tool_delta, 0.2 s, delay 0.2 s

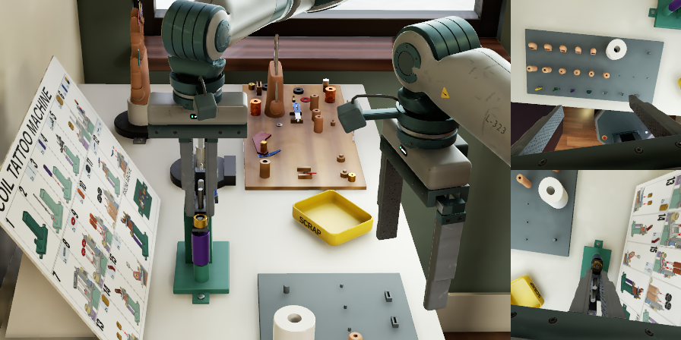R -69 643 1004, 0 100 0, -100 0 -3, 16. L 188 590 804, 0 100 0, -26 0 97, 128. Base. Camera 767, 1 50 86, 100 -1 0

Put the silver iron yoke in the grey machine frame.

R501500508500500500496 L500500500 B500500500
